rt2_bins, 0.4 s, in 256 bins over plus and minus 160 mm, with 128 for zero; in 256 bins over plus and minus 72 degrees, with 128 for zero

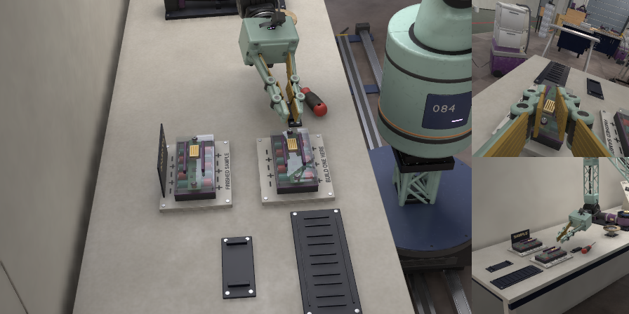R 378 -450 103, 95 15 -28, 20 -97 14, 17. Camera 1418 -556 933, -74 -1 -68, 4 100 -6

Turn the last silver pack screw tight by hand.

0 130 130 130 92 153 171 230
